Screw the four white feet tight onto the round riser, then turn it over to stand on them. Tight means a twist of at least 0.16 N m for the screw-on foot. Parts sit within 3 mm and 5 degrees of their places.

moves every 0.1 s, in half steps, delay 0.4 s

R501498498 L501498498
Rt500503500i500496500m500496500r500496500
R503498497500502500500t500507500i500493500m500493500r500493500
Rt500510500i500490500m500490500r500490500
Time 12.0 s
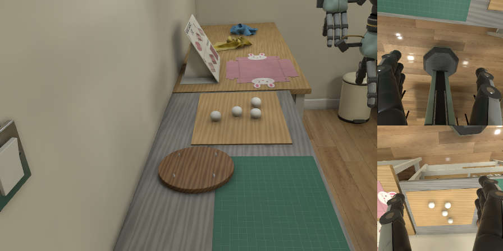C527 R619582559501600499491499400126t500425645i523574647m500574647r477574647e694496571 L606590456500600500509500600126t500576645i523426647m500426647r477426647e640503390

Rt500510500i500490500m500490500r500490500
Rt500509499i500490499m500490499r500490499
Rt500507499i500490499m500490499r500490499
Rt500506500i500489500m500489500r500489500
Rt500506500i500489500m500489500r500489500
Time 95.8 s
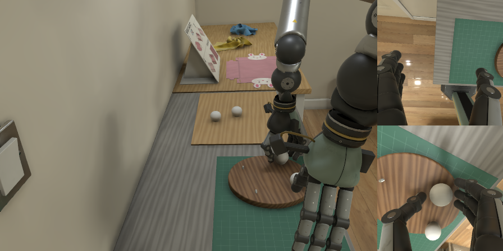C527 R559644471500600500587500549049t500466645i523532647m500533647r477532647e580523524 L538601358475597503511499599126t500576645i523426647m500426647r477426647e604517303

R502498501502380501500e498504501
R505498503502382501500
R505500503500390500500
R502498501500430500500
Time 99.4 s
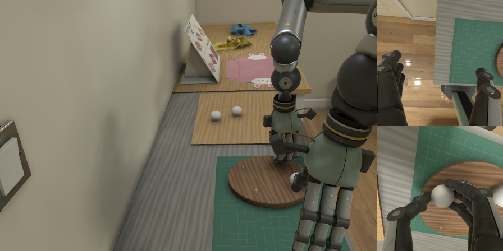C527 R559644472500600500514500401035t500477644i523517644m500530647r477520645e582543536 L538601358475597503511499599126t500576645i523426647m500426647r477426647e604516303

R504500499498618501500i500498500e498494492
R502500499500616500500
R502500499499610498500
R502500501498570501500
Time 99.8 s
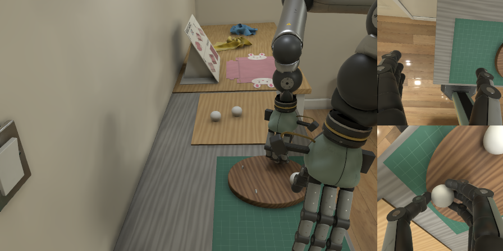C527 R559644472500600500441500420035t500477644i523517644m500530647r477520645e582543536 L538601358475597503511499599126t500576645i523426647m500426647r477426647e604517303

R502500501498524501500t500510497i500499500r500497500
R503500503500504500500
Rt500509498i500500499r500498500
Rt500506498i500500499m500490498
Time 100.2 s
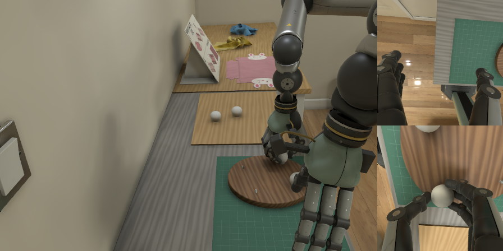C527 R560644471500600500400500499035t500477644i523517645m500530647r477519645e582545535 L538601358475597503511499599126t500576645i523426647m500426647r477426647e605518303

R502500501500500500500t500502500i500499500m500497500r500499500
R502500501500502500500t500500499i500500501m500501500r500501500
Rt500499500i500501501
R502500501500494500500m500501500r500501500
R502500501500474500500t500499500i500502500r500501500
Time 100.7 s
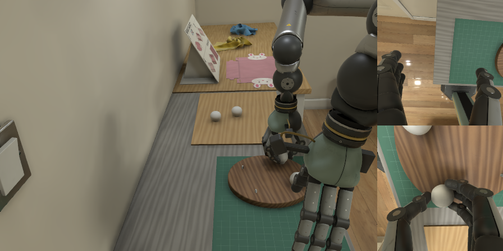C527 R560644471500600500400500504035t500477644i523517644m500530647r477520646e582545536 L538601358475597503511499599126t500576645i523426647m500426647r477426647e605518303

R501500502500450500500t500497500i500504500m500503500r500504500
R501498502500420500500t500492500i500511500m500507499r500510500
R499498502501396502500t500491500i500512501r500513500e498480492
R499498502501382502500i500510501m500503499r500508500
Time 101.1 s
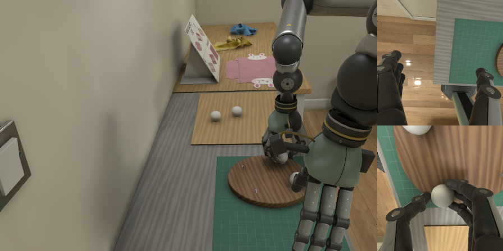C527 R560644471500600500400500503039t500475644i523518645m500532647r477521646e582545536 L538601358475597503511499599126t500576645i523426647m500426647r477426647e605518303

R499498502500382500500m500499500e497480490
R499498502500382500500m500497500
R499498502500382500500m500497500e496476489
R499500502502382499500i500501500m500497500
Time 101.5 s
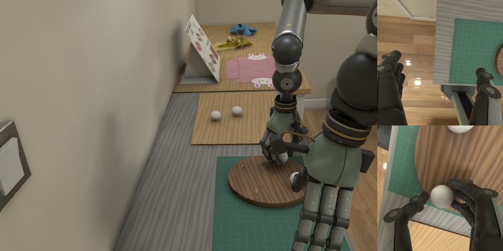C527 R559645472500600500414500449050t500470644i523527646m500537647r477529646e582543535 L538601358475597503511499599126t500576645i523426647m500426647r477426647e605518303

R498498501501380502500m500497500
R500498500501380502500e497478490
R501498502501380502500
R502498501502380499500e496470480
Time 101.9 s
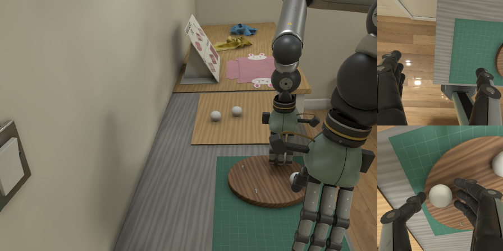C527 R559645472500600500485500401052t500466644i523532646m500536646r477532646e582538534 L538601358475597503511499599126t500576645i523426647m500426647r477426647e605518303

R502500499502380499500
R501498498500382500500
R502498499500382500500e497478484
R502498501501382502500
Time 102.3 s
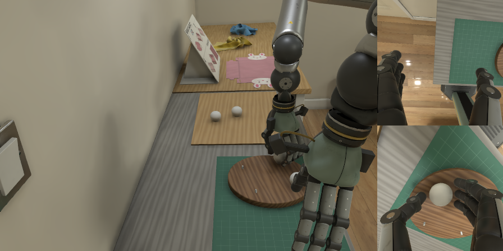C527 R558644472500600500559500419050t500466644i523532646m500533646r477532646e581533531 L538601358475597503511499599126t500576645i523426647m500426647r477426647e604517303

R504498499501380502500e498474480
R504500499500380500500
R502500501500380500500e500492492
R502498501501382502500
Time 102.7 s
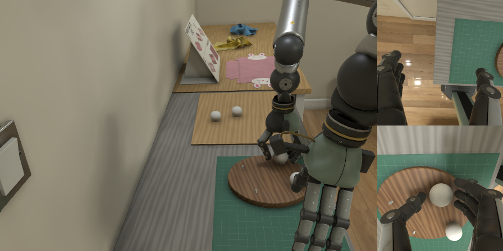C527 R558644472500600500600500507050t500466644i523532646m500533647r477532646e580528527 L538601358475597503511499599126t500576645i523426647m500426647r477426647e605518303

R504498501501380502500e499500498
R502498501500382500500
R503500503502382499500e498504501
R502498501502384501500e498504501
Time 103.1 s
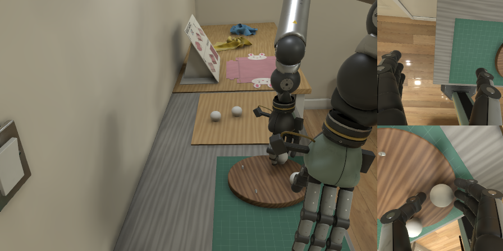C527 R558645471500600500557500582050t500466644i523532646m500533647r477532646e580523524 L538601358475597503511499599126t500576645i523426647m500426647r477426647e605518303

R504500501500390500500
R503498503500430500500
R503498503500476500500
hold
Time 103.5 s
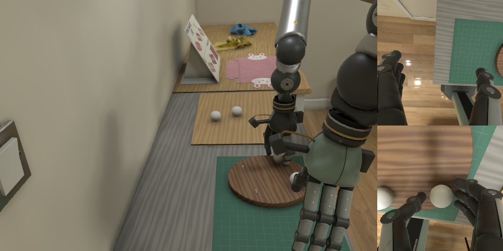C527 R558644471500600500472500596050t500466644i523532646m500533647r477532646e580522524 L538601358475597503511499599126t500576645i523426647m500426647r477426647e605517303

hold
Rt500501500i500499500m500498500r500499500
R501498502499502502500t500504500i500495500m500495500r500496500e501514510
R502498501499504502500t500508500i500492500m500492500r500492500e500520515
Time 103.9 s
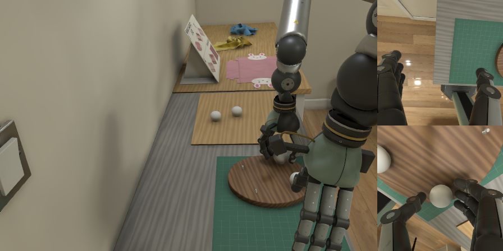C527 R559644471500600500427500568050t500466644i523532646m500533647r477532646e580521523 L538601358475597503511499599126t500576645i523426647m500426647r477426647e605517303

R502500501500504500500t500504500i500498500m500498500r500498500e499516509
R502500501500504500500t500506499i500498500m500497499r500498500e498510501
R502500501500508500500t500513496i500495499m500493498r500495499e499508502
R500498500500524500500t500522492i500489497m500487497r500489498
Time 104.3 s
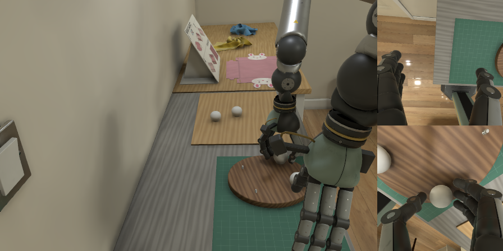C527 R558644471499600500428500569045t500467644i523530646m500531647r477531646e580522524 L538601358475597503511499599126t500576645i523426647m500426647r477426647e605518303

R500498500500548500500t500522491i500489497m500486496r500489497
R500498500498580501500t500523491i500489497m500480495r500489497
R500498500498606499500t500521492m500477494r500490497
R499498502498616499500t500521492m500476494
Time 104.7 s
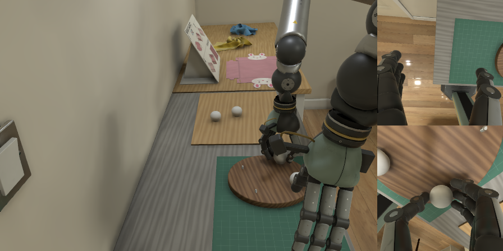C527 R559645471500600500432500573037t500474644i523525646m500529646r477525646e580524526 L538601358475597503511499599126t500576645i523426647m500426647r477426647e605518303

R499498502498618501500i500496500e501522510
R499498502498620501500t500520493i500498500m500477494r500491498
R501498504498618499500
R501500504498620499500t500518494i500499500m500478495r500492498
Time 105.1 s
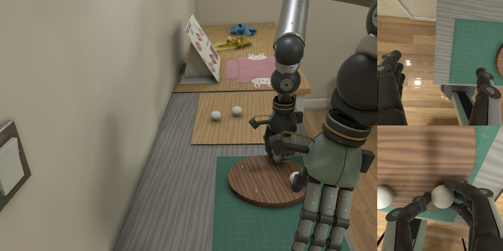C527 R558645471500600500479500598035t500478643i523516643m500531646r477521645e580529528 L538601358475597503511499599126t500576645i523426647m500426647r477426647e605518303

R500500506500618500500t500517494i500501500m500479495r500493498
R500498506500618500500t500515495m500480496r500494499e502520512
R502500506498620501500t500514496i500502501m500481496r500495499e502510508
R502500506498618501500t500513496
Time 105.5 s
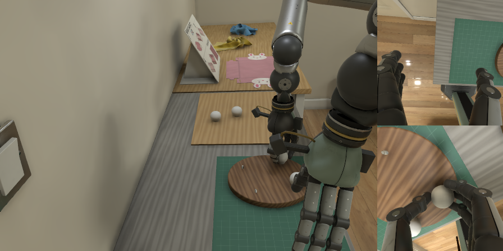C527 R557645471500600500570500571035t500477644i523515644m500530647r477520645e581534531 L538601358475597504511499599126t500576645i523426647m500426647r477426647e605518303

R504500505498620501500t500512496e504514511
R504500505498618501500t500511496m500482495r500496498
R504500505498618501500t500510497m500483496r500496499
R505500503498616499500i500501500
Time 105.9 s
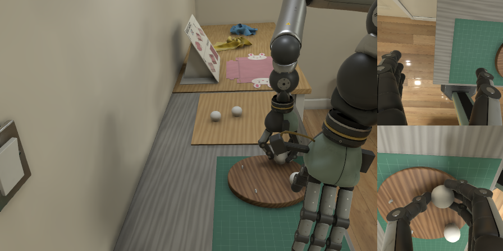C527 R557645472500600500600500502035t500477644i523516644m500530647r477521646e581538533 L538601358475597503511499599126t500576645i523426647m500426647r477426647e605517303

R505500503498616499500e501508502 Le497498505
R505500503500620500500t500510497r500496499e498494499
R506498500500618500500t500509497e498490494 Le498502501
R506500500498620499500
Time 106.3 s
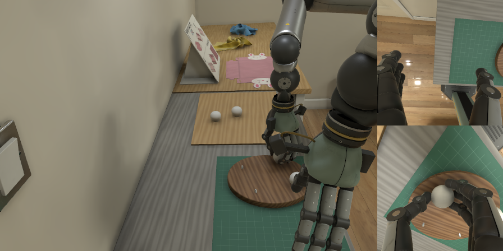C527 R558645473500600500555500417036t500477644i523517645m500530647r477521646e582543536 L538601358475597503511499599126t500576645i523426647m500426647r477426647e604517303

R506500498498618499500e499498496
R506500498498620501500e497492490
R506498498500620500500
R504498499498620499500
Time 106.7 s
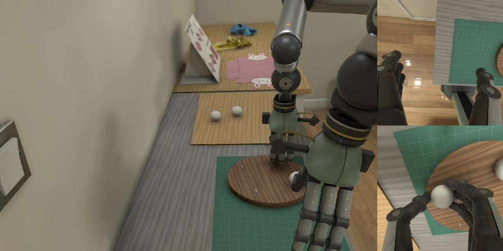C527 R559645473500600500471500404036t500476644i523518645m500530647r477521646e582543536 L538601358475597503511499599126t500576645i523426647m500426647r477426647e605517303

R502500499498610501500e499518504
R502498499498568501500
R502500499500524500500
R502498499500504500500
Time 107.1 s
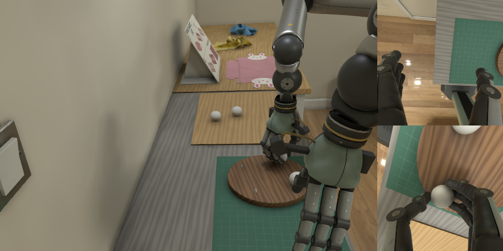C527 R559645472500600500407500463036t500476644i523518645m500530647r477521646e582543536 L538601358475597504511499599126t500576645i523426647m500426647r477426647e605519303

R502498501
Rt500508498i500499500m500488497r500498499
Rt500503499i500499500m500496499r500499500
R502498501500502500500t500499500i500501500m500501500r500501500
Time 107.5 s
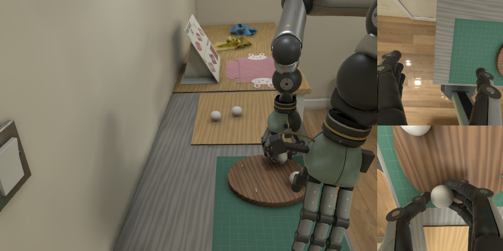C527 R559645472500600500400500504036t500476644i523518645m500530647r477520646e582546536 L538601358475597503511500599126t500576645i523426647m500426647r477426647e605517303

hold
R502500501501494502500t500499500i500502500r500501500
R502500501501474502500t500499500i500502500m500501500r500501500
R502498501500452500500t500497500i500504500m500503500r500503500
R501498502500420500500t500492500i500510501m500506500r500509500
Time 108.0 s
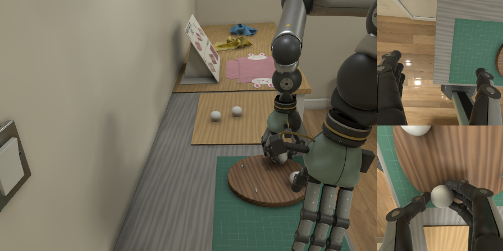C527 R559645472500600500400500504037t500476644i523518645m500531647r477521646e582546536 L538601358475597503511499599126t500576645i523426647m500426647r477426647e605517303

R499498504500394500500t500492500i500511501m500505499r500510500e498478492
R499498504501382502500i500509501m500502499
R499498502501382502500t500497501m500499500r500504501
R499498504502382501500i500503501m500497500e496478489
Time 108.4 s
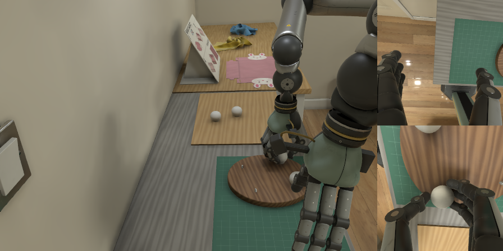C527 R559645472500600500400500491040t500474644i523520645m500532647r477522646e582545536 L538601358475597503511499599126t500576645i523426647m500426647r477426647e605517303

R497498505502382499500m500497500
R499498502502380499500m500497500
R500498500501382502500e496476487
R502500499501380502500
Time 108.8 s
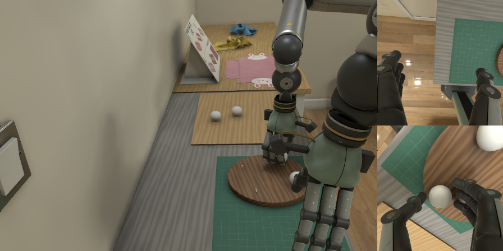C527 R559645472499600499435499424052t500467644i523530646m500536646r477532646e582541535 L538601358475597503511499599126t500576645i523426647m500426647r477426647e605518303

R500498500500380500500
R502500501502380499500e497474484
R500498500501382502500
R502498499501380502500
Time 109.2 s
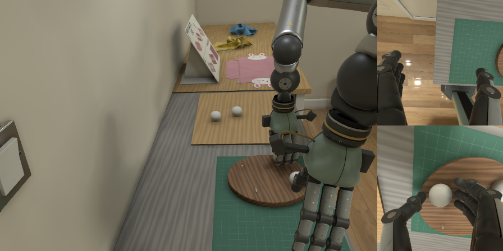C527 R558645472500600500529500404049t500466645i523532647m500533647r477533647e581536533 L538601358475597503511499599126t500576645i523426647m500426647r477426647e605518303

R502498499501382502500e496474480
R502500499502382501500
R502500499502382501500
R504498501500380500500
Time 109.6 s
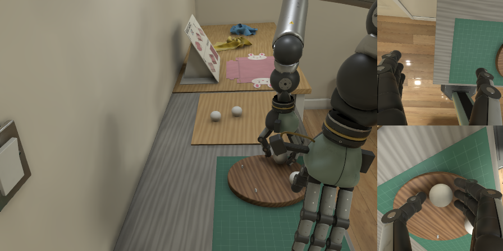C527 R558645472500600500593500463049t500466645i523532647m500533647r477533647e581530530 L538601358475597503511499599126t500576645i523426647m500426647r477426647e605518303

R504498501500382500500e501494496
R502498501501382502500
R502498501501380502500e500502500
R502498501502380501500
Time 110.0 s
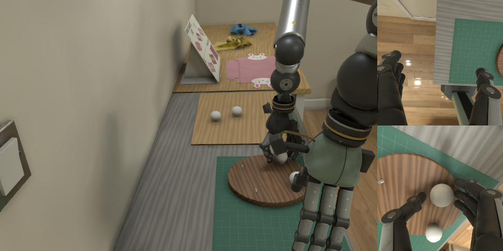C527 R558645472499600500587500550049t500466645i523532647m500533647r477533647e580525526 L538601358475597503511499599126t500576645i523426647m500426647r477426647e605517303

R504500501502380501500e498506499
R504498501500380500500
R503500503500388500500
R503498503501428502500
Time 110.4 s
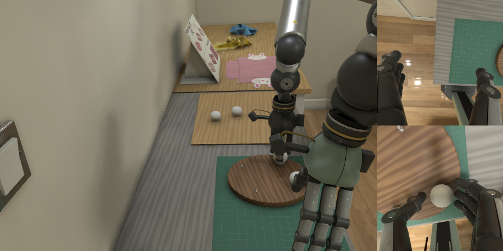C527 R558644472500600500517501599049t500466645i523532647m500533647r477533647e581523525 L538601358475597503511499599126t500576645i523426647m500426647r477426647e605518303

R502498501
hold
hold
R502498501499502498500t500502500i500498500m500498500r500498500e498514507
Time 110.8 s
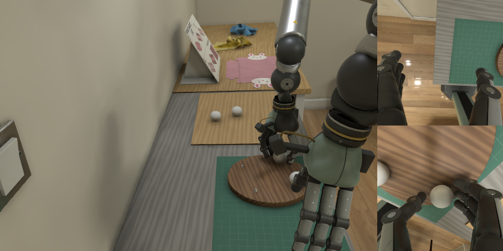C527 R558645472500600500435500576049t500466645i523532647m500532647r477533647e580522524 L538601358475597503511499599126t500576645i523426647m500426647r477426647e605517303

Rt500506500i500494500m500495500r500494500e499518509
R501500502500504500500m500491500r500491500e499516509
Rt500505500i500494500m500495500r500494500e498516507
R502498501500504500500t500506500i500494500m500501500r500494500
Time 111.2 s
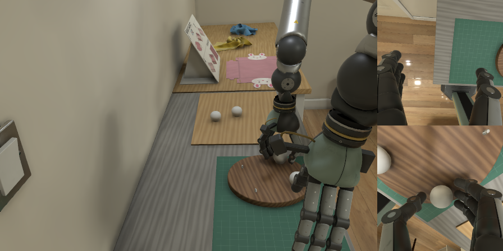C527 R558645472499600500427500569049t500466645i523532647m500532647r477533647e580521523 L538601358475597503511499599126t500576645i523426647m500426647r477426647e605517303

R502498501500508500500t500501500i500499500m500499500r500499500
R502498501500524500500t500507498i500497499m500495499r500497499
R501498502500548500500t500514495i500494498m500489498r500493498
R501500502500580500500t500520493i500491497m500486497r500490497
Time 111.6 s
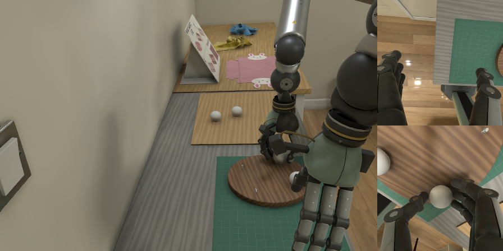C527 R558645472500600500429500570040t500470645i523528647m500528647r477527647e580524526 L538601358475597503511499599126t500576645i523426647m500426647r477426647e605517303

R499500502500606500500
R499500502500616500500t500518494i500494499m500484496r500493498
R499500502498618501500t500516495i500497500r500494499
R499500504498618501500t500514495i500499500r500495499e502524514
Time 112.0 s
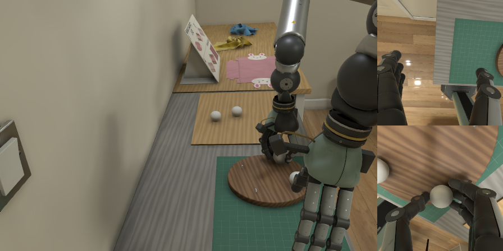C527 R558645472500600500439500579037t500474645i523524646m500529647r477523646e580526527 L538601358475597503511499599126t500576645i523426647m500426647r477426647e605517303

R499500504498620499500t500512496i500501500m500487497r500496499
R500500506499620498500t500511497i500502501m500488498r500497499
R502500506500618500500t500510498m500489498
R502500506500620500500t500509497m500487497r500498499e503522510
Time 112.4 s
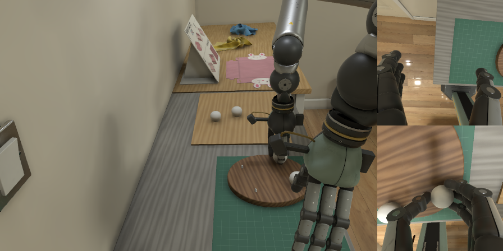C527 R558645472500600500523500597035t500476644i523515644m500529647r477519645e581532530 L538601358475597503511499599126t500576645i523426647m500426647r477426647e605517303

R502500508498620501500t500508497i500501500m500488497e504510505
R504500507498620501500t500507498i500502500m500490498r500498500e504510505
R504500505500618500500r500498500e502516506
R506500505500620500500t500508498i500501500m500487498
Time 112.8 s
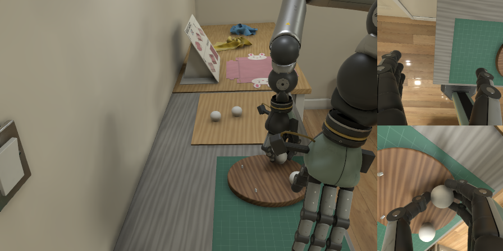C527 R557645473501600500590499544036t500476645i523517645m500529647r477519646e581537533 L538601358475597503511499599126t500576645i523426647m500426647r477426647e605517303

R506500505500618500500m500487497r500497499
R506500505500618500500
R506500505500620500500e501508502
R507500502498620501500e500490500
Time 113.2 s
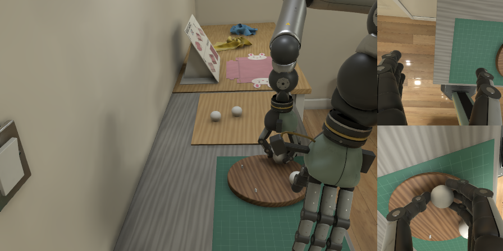C527 R558645473500600500595500468036t500476644i523518645m500529647r477520646e582540535 L538601358475597504511499599126t500576645i523426647m500426647r477426647e605518303

R506500500498616501500e499490498
R506498498500618500500
R506498498500620500500e498502492
R506500498500620500500e497494497
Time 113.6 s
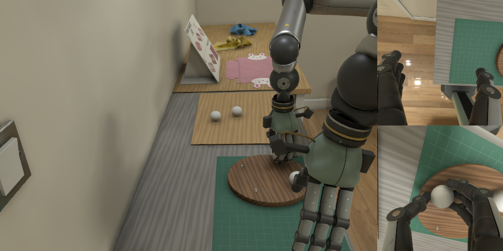C527 R558645474501600500523500403036t500476645i523519645m500529647r477520646e583544537 L538601358475597503511499599126t500576645i523426647m500426647r477426647e605518303

R503500497498618501500
R503498497498616501500e501516502
R503498497498612499500
R502500499499568498500
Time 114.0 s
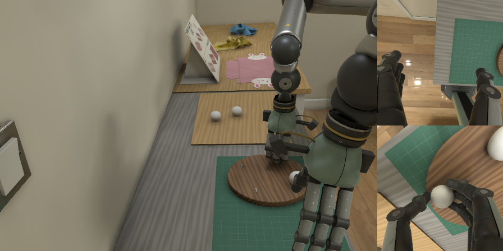C527 R559645473500600500440500420036t500476645i523519645m500529647r477520646e583543536 L538601358475597503511499599126t500576645i523426647m500426647r477426647e605517303

R502498501500526500500
R502498501
hold
Rt500506498m500491498r500499500
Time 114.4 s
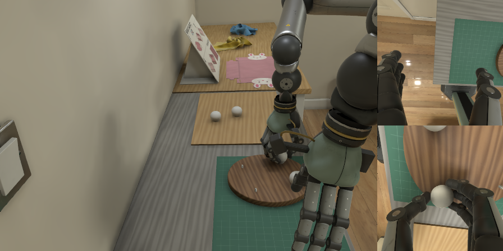C527 R559645472500600500400500494036t500476645i523519645m500529647r477520646e583545537 L538601358475597503511499599126t500576645i523426647m500426647r477426647e605517303

Rt500502500m500497500
R502498501500502500500t500499500m500501500r500501500
Ri500501500
R502500501500494500500t500499500i500502500m500501500r500501500
R501500502500474500500t500499500r500501500
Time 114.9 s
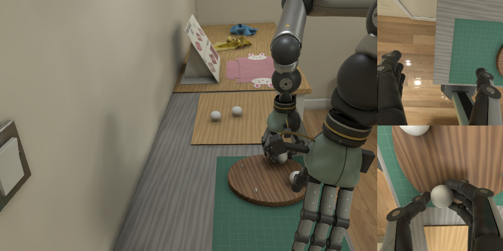C527 R559645472501600500400501505036t500476645i523519645m500529647r477519646e583546537 L538601358475597503511499599126t500576645i523426647m500426647r477426647e605517303

R501498502500452500500t500497500i500504500m500503500r500504500
R501498502501426502500t500493500i500509501m500506500r500510500e497482497
R501498504501404502500t500492500i500511501r500510501
R499498504500392500500t500494500m500503500
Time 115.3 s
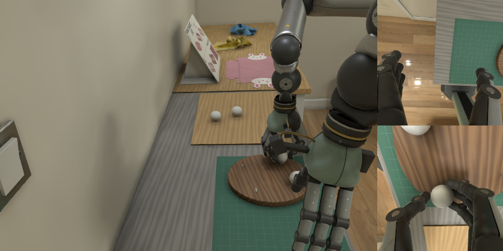C527 R559645472501600500400501501039t500474645i523520645m500531647r477521646e583546537 L538601358475597503511499599126t500576645i523426647m500426647r477426647e605517303

R501500504500392500500m500499499r500504500e498480494
R499500504500390500500i500503500m500498499
R499498502500392500500m500497499
R501498502500392500500m500498500r500501500e497478490
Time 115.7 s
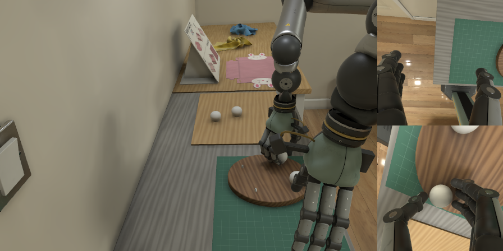C527 R559645473500600500417500445050t500468645i523529646m500536647r477529647e582543536 L538601358475597503511499599126t500576645i523426647m500426647r477426647e604517303

R501498502501390502500
R500498500501394502500
R502498499500392500500e496478487
R502498499500390500500
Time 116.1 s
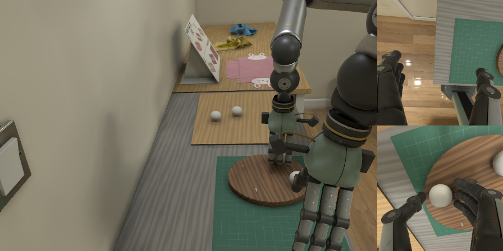C527 R558645473501600500484500401050t500466645i523532646m500534646r477532646e582539535 L538601358475597503511499599126t500576645i523426647m500426647r477426647e605517303

R501498502501392502500
R502500501501390502500e497478484
R502500499500390500500
R502498499500390500500
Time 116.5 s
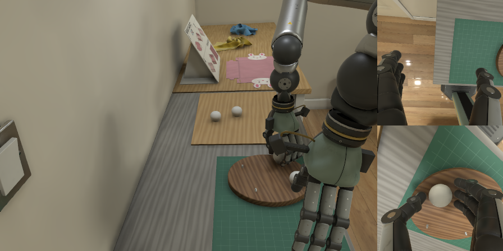C527 R558645473501600500553500415049t500466645i523532646m500533647r477532646e581534533 L538601358475597503511499599126t500576645i523426647m500426647r477426647e605517303

R502498499500392500500e497476482
R502498499501392502500e497490490
R502498499501394502500
R504500501500394500500e499498496
